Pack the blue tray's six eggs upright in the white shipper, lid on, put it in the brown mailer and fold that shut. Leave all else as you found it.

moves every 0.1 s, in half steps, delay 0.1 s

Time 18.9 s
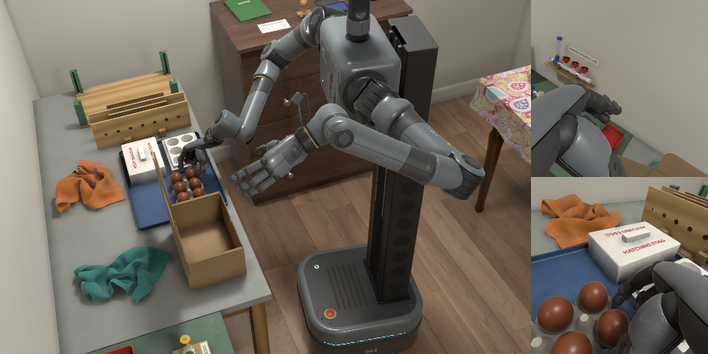C543 R416846641480589459417507555035t517510623i527581625m506544575r487540567e491789725 L474737524425557533541501591096t517513622i529394623m506393625r482393621e598753524

Rt499500500i500503500m500500501r500500501
Rt499500500i500498500r500500501
Rt500504500
Rt500505500i499495500
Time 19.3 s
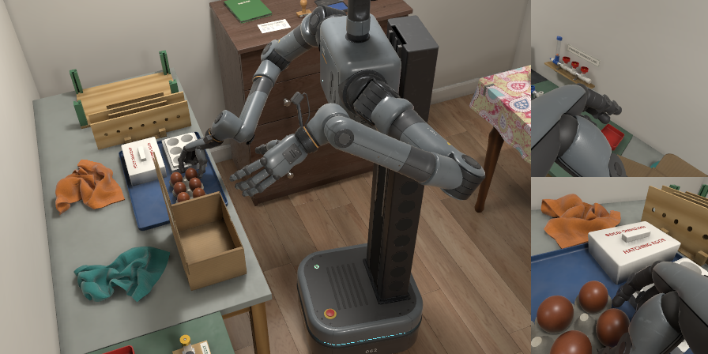C543 R416846641480589459417507555033t517512624i526579625m506544575r487540567e491789725 L474737524425557533541501591096t517513622i529394623m506393625r482393621e598753524

Rt500505500i499496500
Rt500504500i500496500
Rt500504500i499496500
Rt500504500i500501500
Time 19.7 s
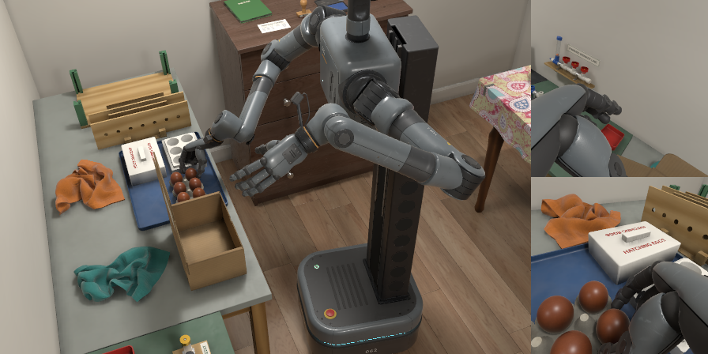C543 R416846641480589459417507555024t517518624i526573625m506544575r487540567e491789725 L474737524425557533541501591096t517513622i529394623m506393625r482393621e598753524

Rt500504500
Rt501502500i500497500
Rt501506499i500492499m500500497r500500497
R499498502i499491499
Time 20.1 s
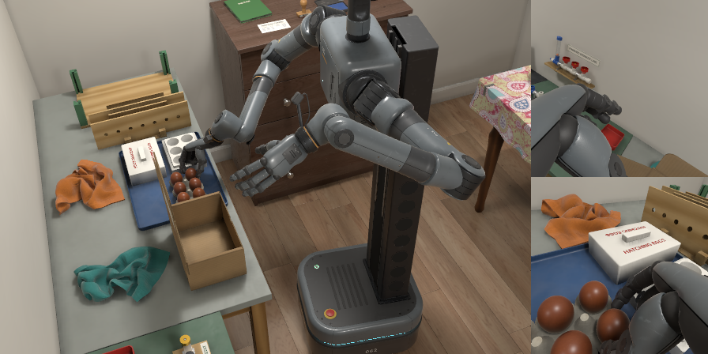C543 R416846641480589459417507555022t517520624i526573625m506544575r487540567e491789725 L474737524425557533541501591096t517513622i529394623m506393625r482393621e598753524

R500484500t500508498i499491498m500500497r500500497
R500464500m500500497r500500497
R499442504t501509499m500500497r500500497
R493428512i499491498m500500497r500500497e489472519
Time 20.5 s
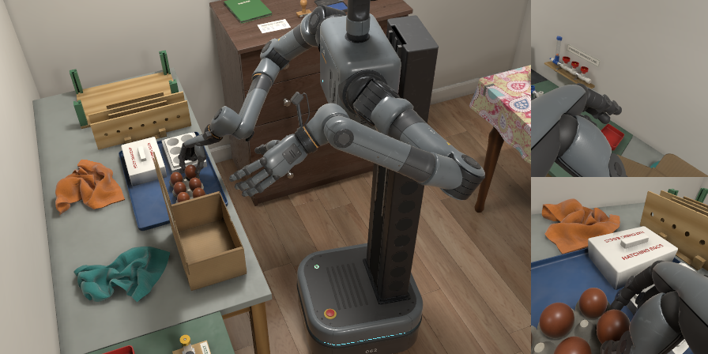C543 R416841641480589459417507555018t516522623i526569624m506544571r487540563e491789726 L474737524425557533541501591096t517513622i529394623m506393625r482393621e598753524

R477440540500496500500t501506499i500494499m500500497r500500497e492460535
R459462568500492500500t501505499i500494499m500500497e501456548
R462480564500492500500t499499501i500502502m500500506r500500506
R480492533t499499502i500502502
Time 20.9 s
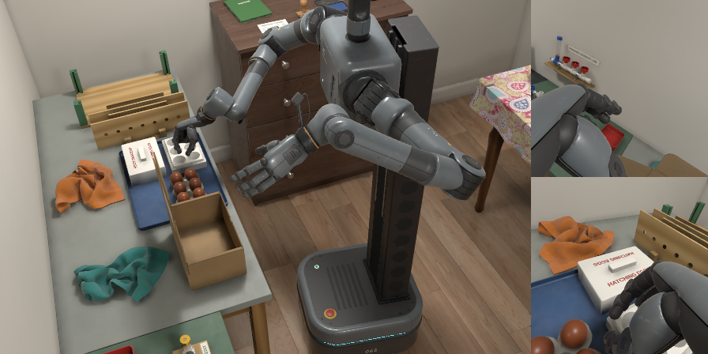C543 R410830652481589458415506552004t518531622i525559623m506544567r487540560e490781733 L474737524425557533541501591096t517513622i529394623m506393625r482393621e599753524

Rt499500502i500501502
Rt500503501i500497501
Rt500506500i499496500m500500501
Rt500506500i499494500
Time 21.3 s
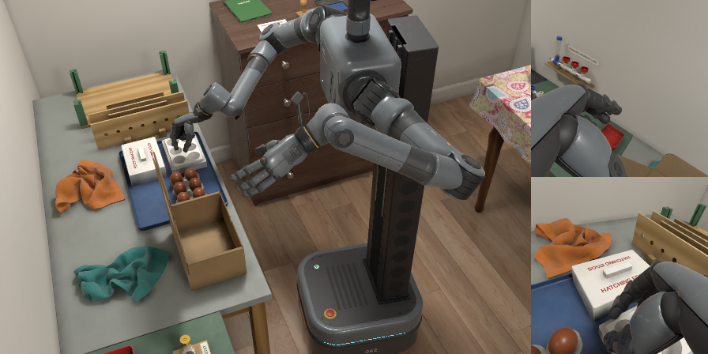C543 R408829654482589458414507551005t517531624i525561625m506544574r487540566e490779736 L474737524425557533541501591096t517513622i529394623m506393625r482393621e598753524

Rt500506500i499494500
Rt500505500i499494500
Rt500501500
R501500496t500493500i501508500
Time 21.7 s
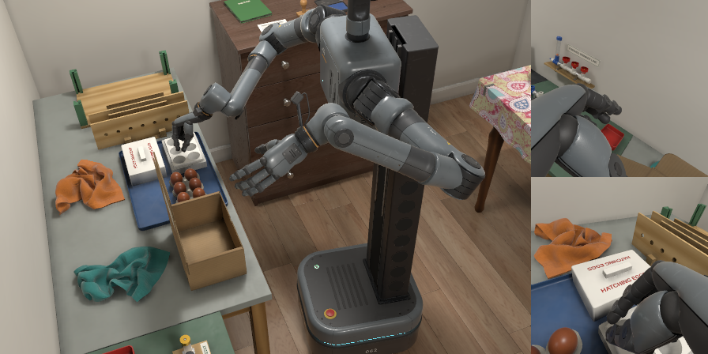C543 R408829654482589458414507551000t517538624i524554625m506544575r487540566e490779736 L474737524425557533541501591096t517513622i529394623m506393625r482393621e598753524

R505500491501500498500t500486500i501515500
R509500486504502498500t500482500i502520500
R511500481507502498500t500481500i502520500
R516500472508502496500t500485500i501515500
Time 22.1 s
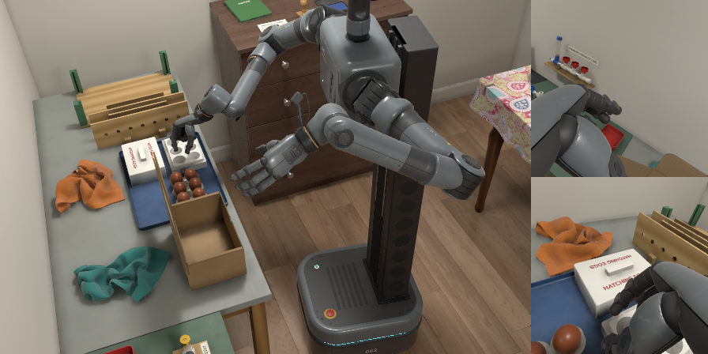C543 R410829652482590460415506552017t517523624i526569625m506544575r487540566e490780734 L474737524425557533541501591096t517513622i529394623m506393625r482393621e598753524

R520500464508504496500
R519502461508504496500
R518508463509504495500
R515514473508504496500
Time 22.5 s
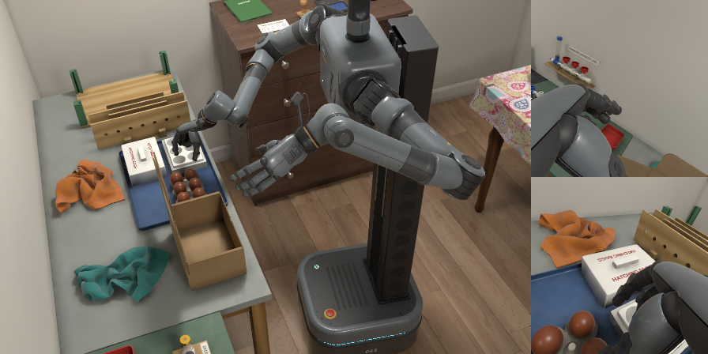C543 R414830644484593467416505554034t517511624i527581625m506544575r487540566e486783728 L474737524425557533541501591096t517513622i529394623m506393625r482393621e598753524

R507520485e493504484
R504522495
R500516500
hold
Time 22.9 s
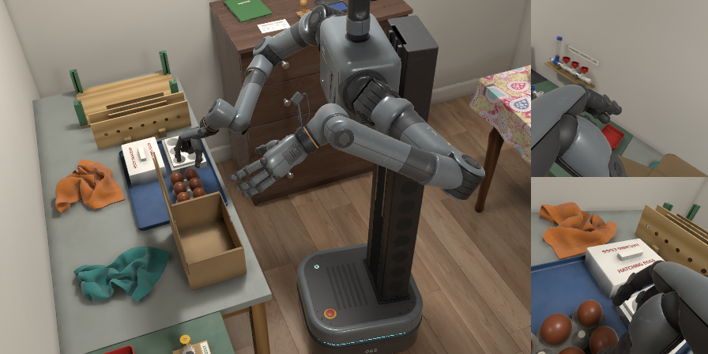C543 R415834641485594469417505556035t517511624i527581625m506544575r487540566e484784723 L474737524425557533541501591096t517513622i529394623m506393625r482393621e599753524

R500502500
hold
hold
R500514500
R500528500
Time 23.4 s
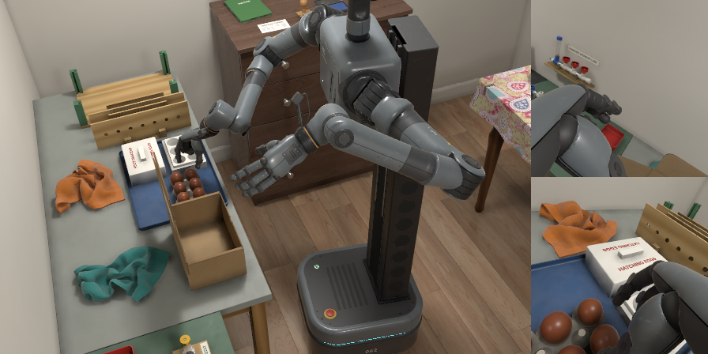C543 R415835641485594469417505556035t517511624i527581625m506544575r487540566e485785723 L474737524425557533541501591096t517513622i529394623m506393625r482393621e598753524

R500536500
R500540500
R500536500
R502530501
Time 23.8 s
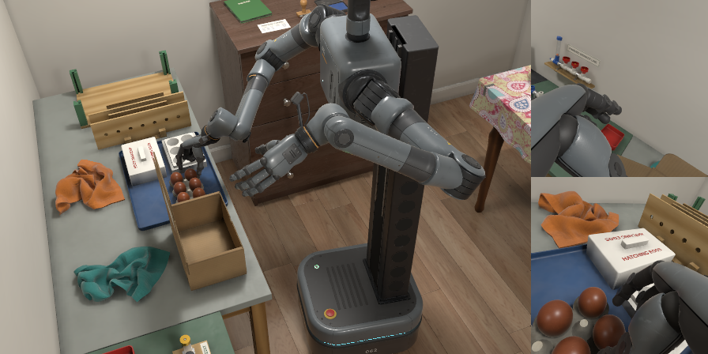C543 R415843641485594469417505556035t517511624i527581625m506544575r487540566e486787721 L474737524425557533541501591096t517513622i529394623m506393625r482393621e598753524

R502518501
hold
hold
R500500500501500498500
hold
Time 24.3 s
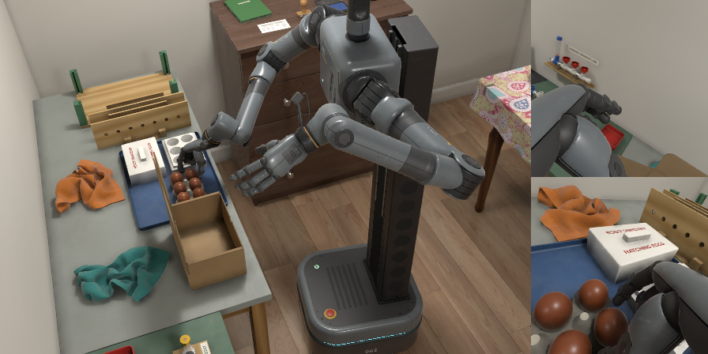C543 R416846641485594469417505556035t517511624i527581625m506544575r487540566e487789721 L474737524425557533541501591096t517513622i529394623m506393625r482393621e598753524

hold
Rt500503500i500497500
R500498500t500506500i499495500
hold
Rt500504500i499494500
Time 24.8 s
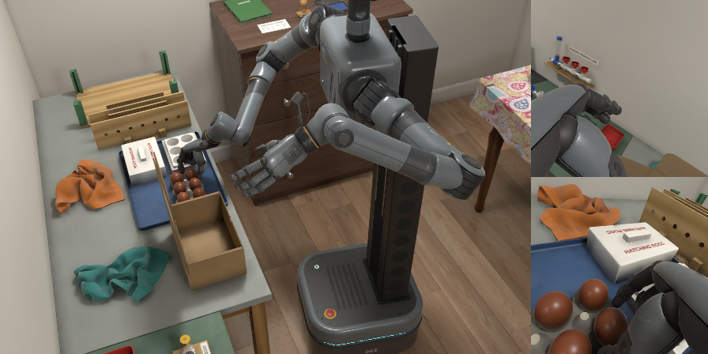C543 R416846641485594470417505556029t517515624i526578625m506544575r487540566e487788720 L474737524425557533541501591096t517513622i529394623m506393625r482393621e598753524

Rt500503500i499494500
Rt500504500i499494500
Rt500504500i499493500
Rt500500499i500497499
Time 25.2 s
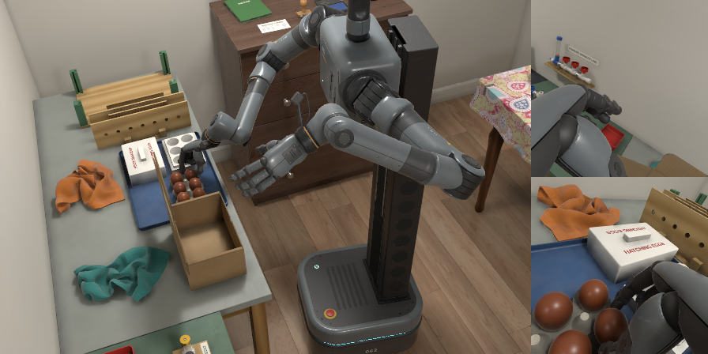C543 R415846641485594470417505556023t517518624i526572626m506544575r487540566e487788720 L474737524425557533541501591096t517513622i529394623m506393625r482393621e598753524

Rt500504499i499494498m500500499
Rt501509498i499491497m500500497r500500497
R500498500t501512498i499489497
R501484498m500500497r500500497e493490505
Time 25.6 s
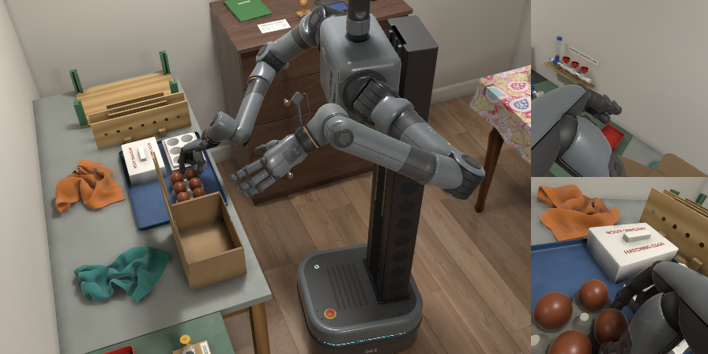C543 R415846641485594470417505556022t516518623i526570625m506544573r487540565e487788720 L474737524425557533541501591096t517513622i529394623m506393625r482393621e598753524

R500464500m500500497r500500497e491486511
R498442506i499490498m500500497r500500497e490482515
R494430513499498502500m500500497e494476523
R478440539495496503500t503511499m500500497r500500497e504468542
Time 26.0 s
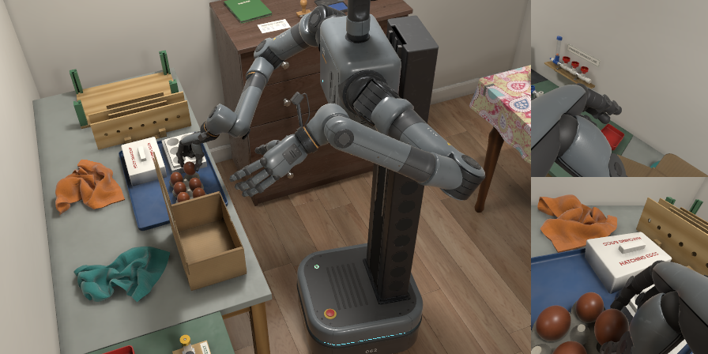C543 R415837642485594469417505555021t516519623i526570625m506544570r487540561e485786722 L474737524425557533541501591096t517513622i529394623m506393625r482393621e598753524

R461460569490494502500
R455480585489492504500m500500497r500501497
R455492585488490505500
R468508560491492505500m500500497
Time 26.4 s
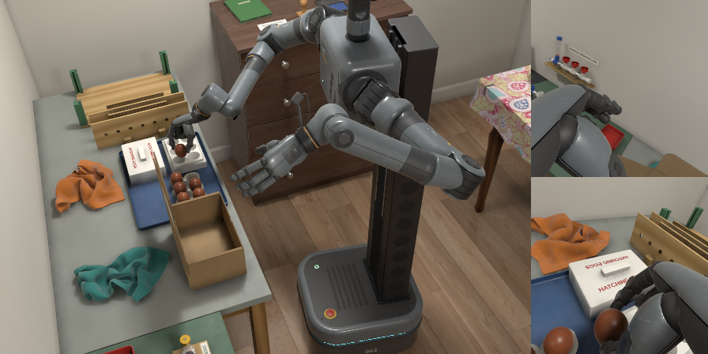C543 R407829656484591462414506551021t516519624i526570625m506544566r487541558e488779734 L474737524425557534541501591096t517513622i529394623m506393625r482393621e598753524

R483516530495496503500m500501498r500501499
R492512509
R499504502
hold
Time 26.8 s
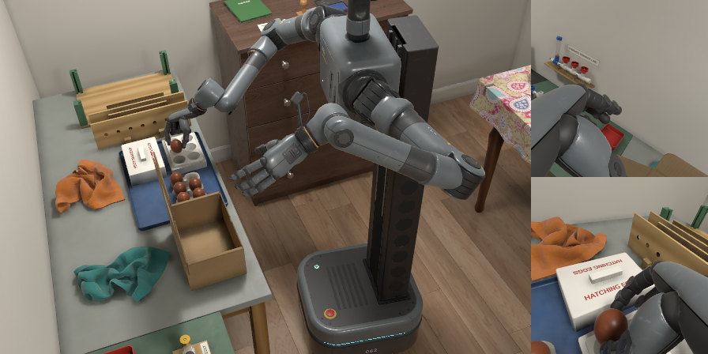C543 R403831662484589458413506548022t516519624i526570625m506545564r487542557e492777739 L474737524425557533541501591096t517513622i529394623m506393625r482393621e598753524

hold
R502512501e499498502
R500524500
R498532499
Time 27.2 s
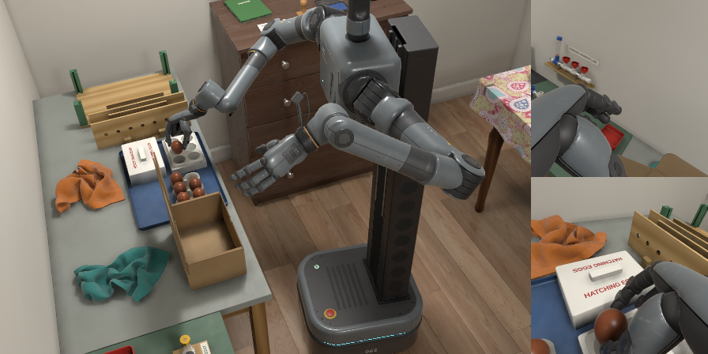C543 R403833663484589458413506548022t516519624i526570625m506545564r487542557e492777739 L474737524425557533541501591096t517513622i529394623m506393625r482393621e598753524

R500538500
R502536501
R500528500
R500524500
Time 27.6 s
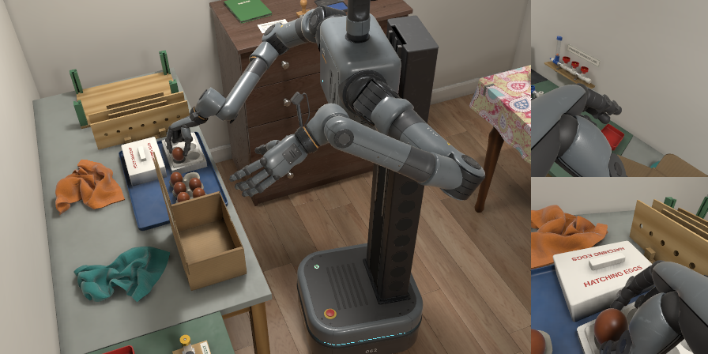C543 R403841663484589458413506548022t516519624i526570625m506545564r487542557e493780737 L474737524425557533541501591096t517513622i529394623m506393625r482393621e598753524

R501522498
hold
R502504501
hold
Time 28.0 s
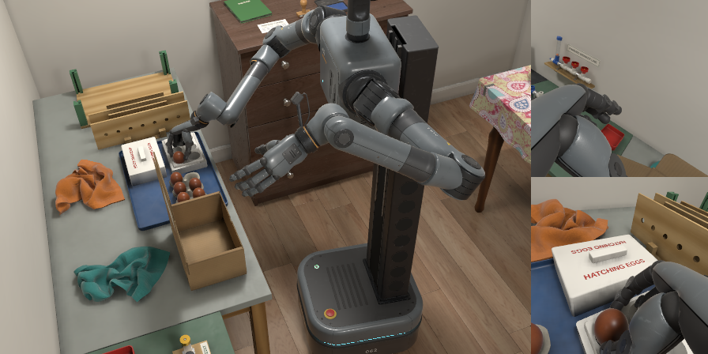C543 R403845662484589458413506548022t516519624i526570625m506545564r487542557e493782736 L474737524425557533541501591096t517513622i529394623m506393625r482393621e598753524

hold
Rt501508499i499492499r500501500
Rt501503500i500497500r500501500
Rt500499500i500501500r500499500
Rt500499500r500499500
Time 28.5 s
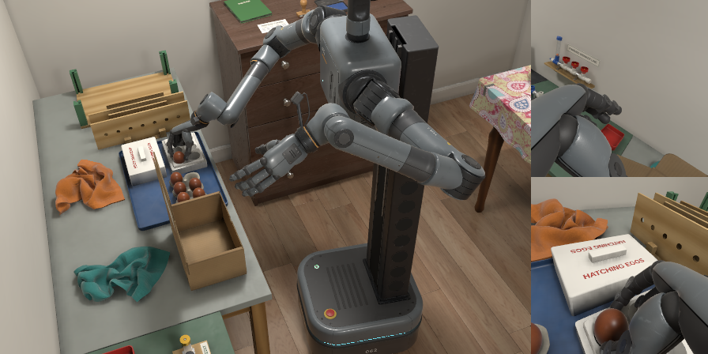C543 R403845663483589458413506548022t516519624i526571625m506545564r486543557e493782736 L474737524425557533541501591096t517513622i529394623m506393625r482393621e598753524

Rt500498500i500502500
Rt500497500i500502500
Rt500495500i500506500m500500502r500500502
Rt501494500i501508500m500499505r500499505
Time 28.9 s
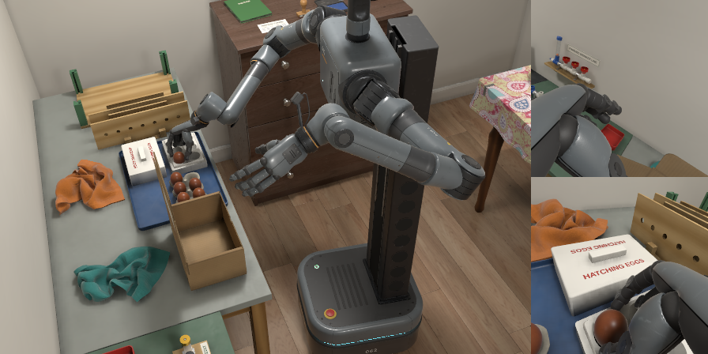C543 R403845663483589458413506548026t516516624i526573625m506545564r487542557e493782736 L474737524425557533541501591096t517513622i529394623m506393625r482393621e598753524

Rm500498507r500499505
Rt500498500m500499507r500499506
Rm500500506r500499505
hold
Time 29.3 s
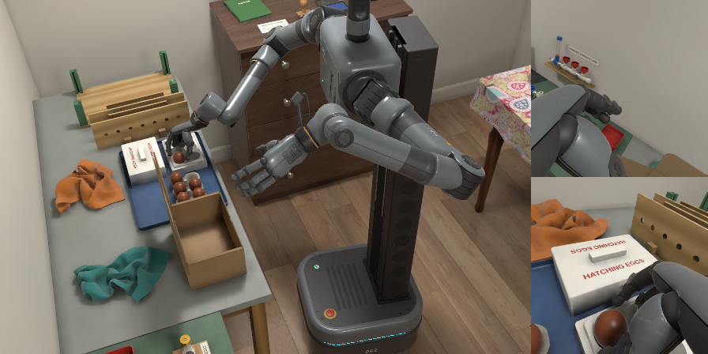C543 R403845663483589458413506548034t517511624i527581625m506543571r487541563e493782736 L474737524425557533541501591096t517513622i529394623m506393625r482393621e598753524

R500498500r500500502
R500486500m500500501r500500501
R498470499
R500450497500498500500e491474514
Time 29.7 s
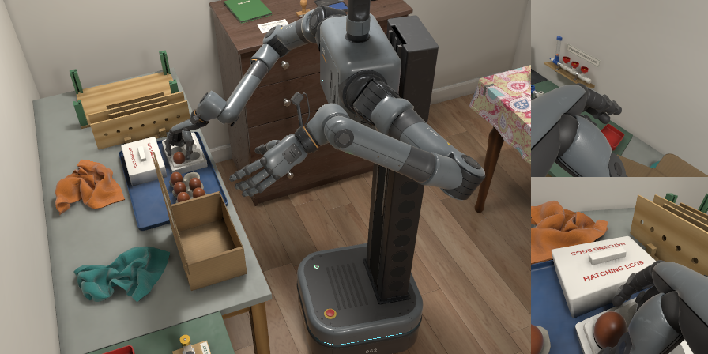C543 R403843663483589458413506548034t516511624i527581625m506544574r487540566e493782736 L474737524425557533541501591096t517513622i529394623m506393625r482393621e598753524

R499436492500496500500e487466515
R497450472498484499500
R497476451498472499500
R496494439499468502500
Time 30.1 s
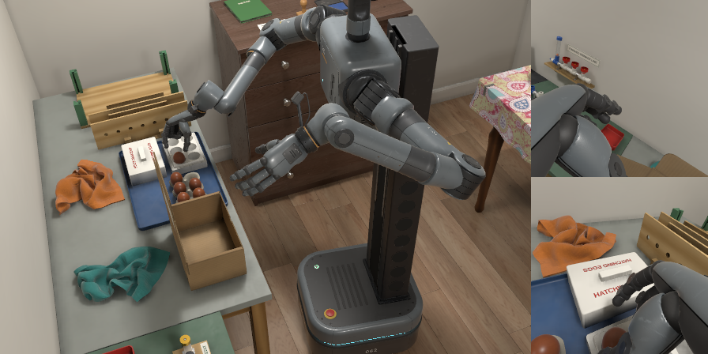C543 R403832658487589456409507540034t516511624i527581625m506544574r487540566e491776738 L474737524425557533541501591096t517513622i529394623m506393625r482393621e598753524

R496502436499468502500
R494506438498468499500
R495504441498468499500
R497508451499470502500e474490478
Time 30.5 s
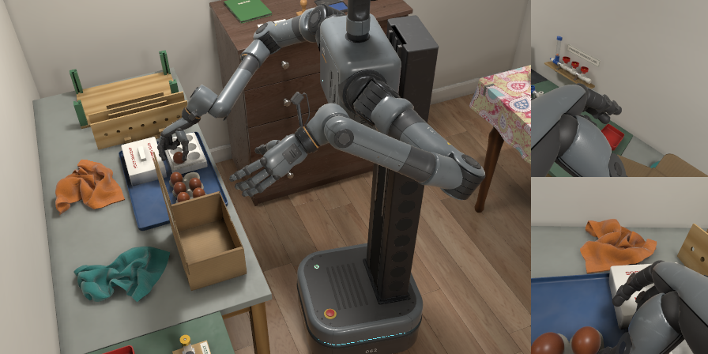C543 R402832644498589454402507517034t516511624i527581625m506544574r487540566e485776733 L474737524425557533541501591096t517513622i529394623m506393625r482393621e598753524

R498512462499474502500
R498516480500480500500
R499518494498488499500
R499510502498494499500
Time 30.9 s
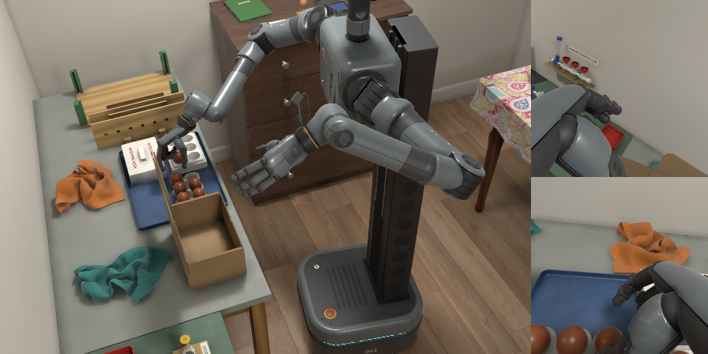C543 R402835637506589454400506499034t516511624i527581625m506544574r487540566e481774729 L474737524425557533541501591096t517513622i529394623m506393625r482393621e599753524

R502504501500498500500
hold
R500500500
R500500500
R500512500
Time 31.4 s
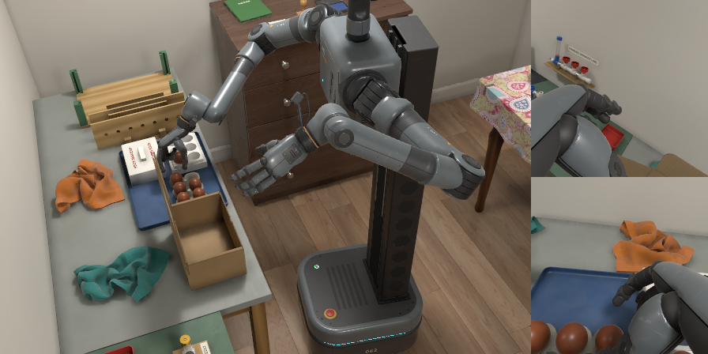C543 R402836637507588454400507497034t516511624i527581625m506544574r487540566e481774729 L474737524425557533541501591096t517513622i529394623m506393625r482393621e598753524

R502524501
R502530501
R502534501
R502534501
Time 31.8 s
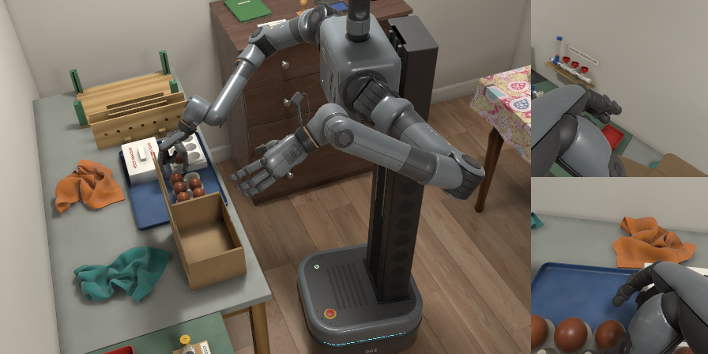C543 R402841637507588454400507497034t516511624i527581625m506544574r487540566e481777728 L474737524425557533541501591096t517513622i529394623m506393625r482393621e598753524

R503528500
R500514500
hold
hold
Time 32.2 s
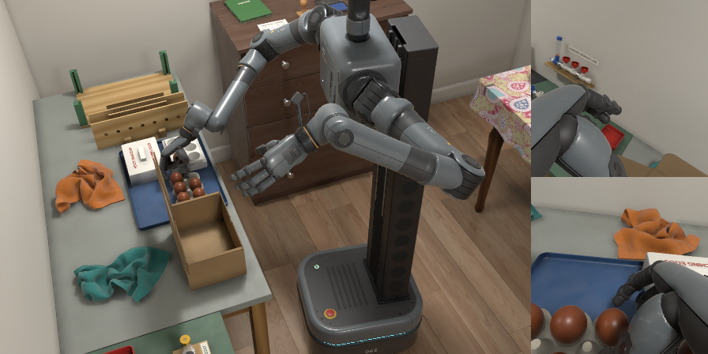C543 R403846637507588454400507497034t516511624i527581625m506544574r487540566e482779726 L474737524425557533541501591096t517513622i529394623m506393625r482393621e598753524

hold
Rt500504500i499495500
hold
Rt500504500i499495500
Rt500504500i499494500
Rt500504500i499494500
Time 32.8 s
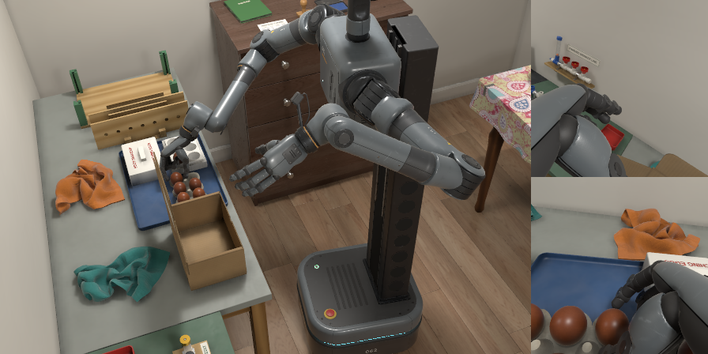C543 R403846637507588454400507497028t516515624i526576625m506544574r487540566e482779726 L474737524425557533541501591096t517513622i529394623m506393625r482393621e598753524

Rt500504500i499494500
Rt500504500i500498500
Rt500505500
Rt501503499i500494498
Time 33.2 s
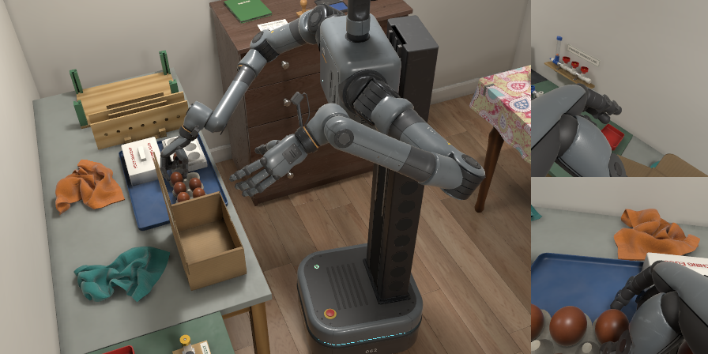C543 R402846637507588454400507497023t516518624i526572626m506544574r487540566e482779726 L474737524425557533541501591096t517513622i529394623m506393625r482393621e598753524

Rt501507499i499489498m500500498r500500498
Rt501510498i499486497m500500497r500500497
Ri499488497
R502492501t501512498i499488497m500500497r500500497
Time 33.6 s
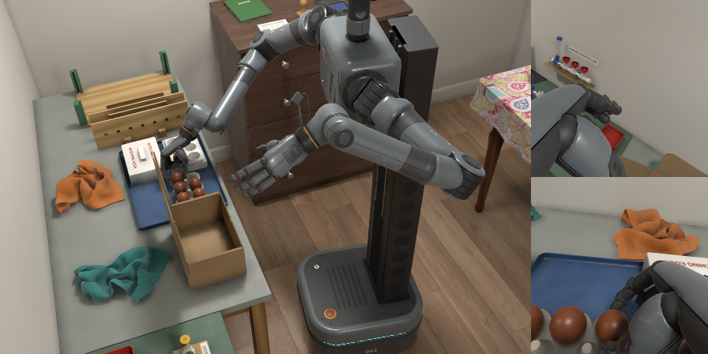C543 R403846637507588454400507497021t516519624i526570625m506544573r487540565e482779726 L474737524425557533541501591096t517513622i529394623m506393625r482393621e598753524

R502480501m500500497r500500497
R500460500t502512498m500500497
R500442500t503511498m500500497r500500497e490468518
R507438514500506500500e500468528
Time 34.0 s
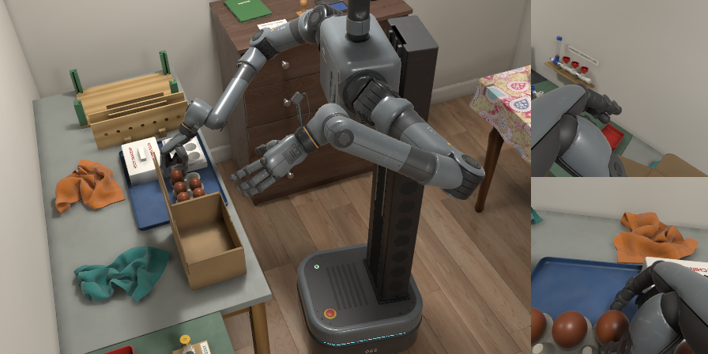C543 R403842638507588454400507497021t515519624i526569625m506544569r487540561e482778727 L474737524425557533541501591096t517513622i529394623m506393625r482393621e598753524

R517444535500516500500m500500497r500501497e518478541
R528460554500524500500e534488547
R534480568500530500500m500500497e545494548
R536492572500532500500m500501498r500501499e550496547
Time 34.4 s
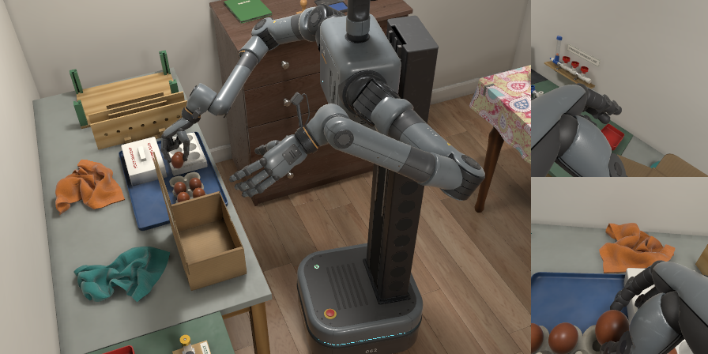C543 R406830644502588453401506508021t516519623i526569625m506544566r487541558e485773736 L474737524425557534541501591096t517513622i529394623m506393625r482393621e598753524

R538496570500532500500e549496544
R534498565500532500500e546494538
R529500558500530500500m500501499r500501499
R522506545500524500500
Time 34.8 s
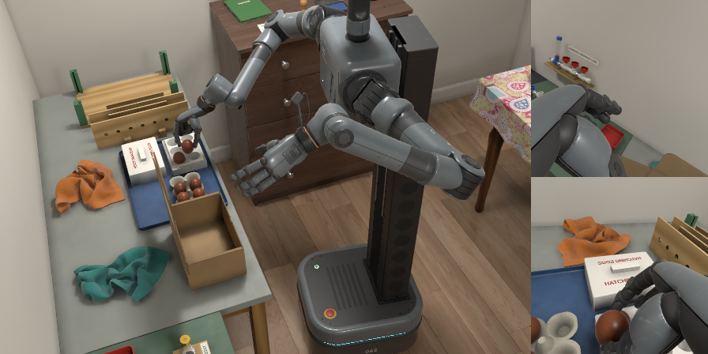C543 R413829660490588454406506533021t516519623i526569625m506545564r487542557e496771745 L474737524425557534541501591096t517513622i529394623m506393625r482393621e598753524

R512516523500516500500
R505516507500510500500
hold
R498502499
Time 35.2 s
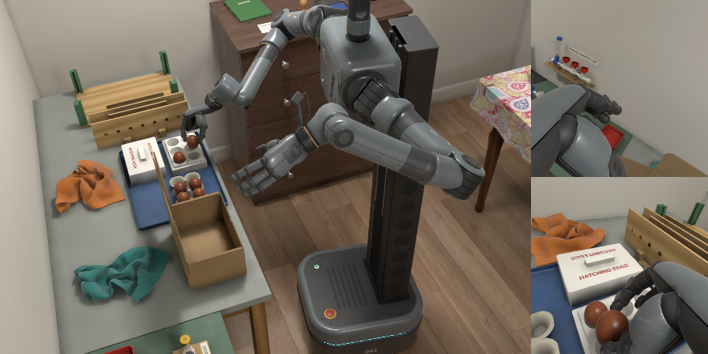C543 R416831666484588456411506546022t516519623i526569625m506545563r486543556e501773747 L474737524425557533541501591096t517513622i529394623m506393625r482393621e598753524

hold
hold
R499510502
R497524500
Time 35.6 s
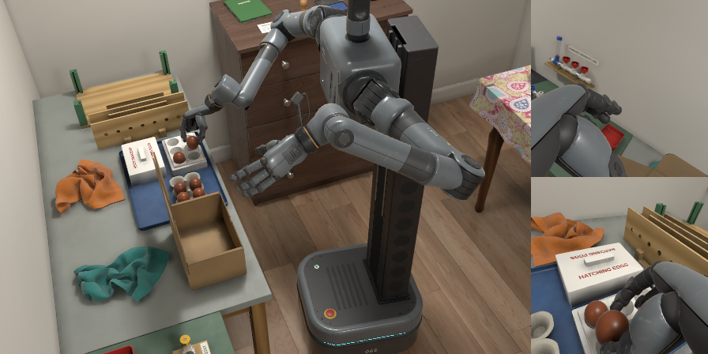C543 R416831666484588456411506546022t516519623i526569625m506545563r486543556e501773747 L474737524425557533541501591096t517513622i529394624m506393625r482393621e598753524

R497534500
R497538503500502500500
R499536502
R500530500
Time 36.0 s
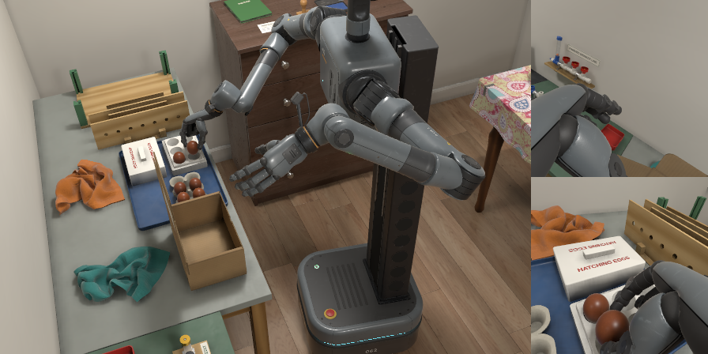C543 R416838667484588456412506546022t516519623i526569625m506545563r486543556e501777745 L474737524425557533541501591096t517513622i529394623m506393625r482393621e598753524

R500524500e499506494
R502520501
R500512500
hold
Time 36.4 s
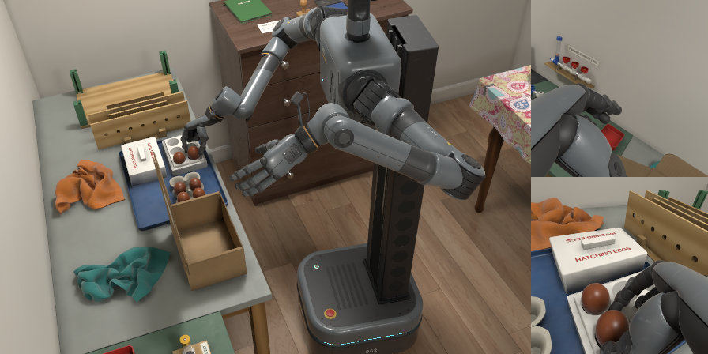C543 R416844667483588456412506547022t516519623i526569625m506545563r486543556e502779744 L474737524425557533541501591096t517513622i529394623m506393625r482393621e598753524

hold
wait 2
Rt502509499i499491498
Rt501503500i500497500
Rt500499500i500501500
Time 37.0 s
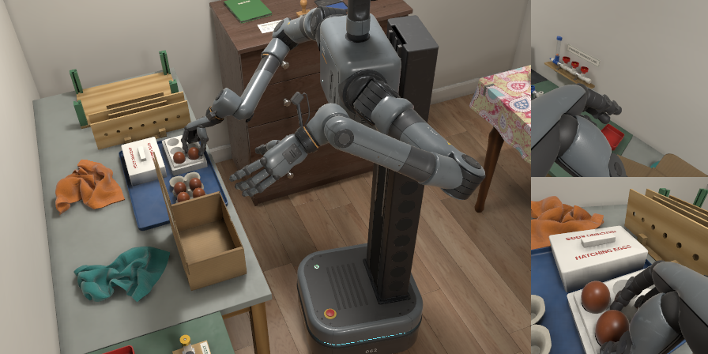C543 R416845667483588456412506547022t516519623i526569625m506545563r486543556e502779744 L474737524425557533541501591096t517513622i529394623m506393625r482393621e599753524

Rt500499500i500501500
Rt500498500i500502500
Rt500498500i500502500
Rt500495500i500507500m500499502r500499502
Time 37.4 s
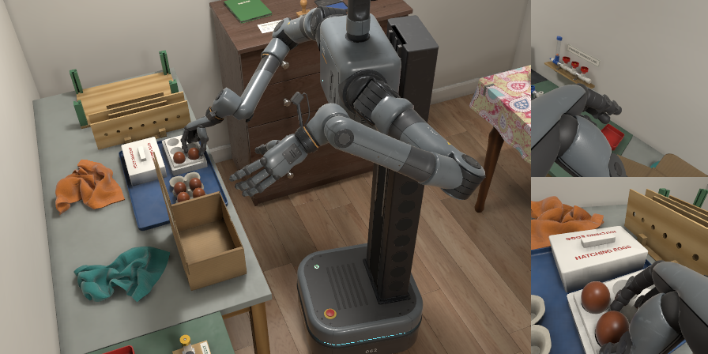C543 R416845667483588456412506547025t516517624i526572625m506545563r486543556e502779744 L474737524425557533541501591096t517513622i529394623m506393625r482393621e599753524

Rt501493500i501509500m500499505r500499505
Rt501496500m500500506r500497506
Rm500500506r500498506
Rm500500506r500499505
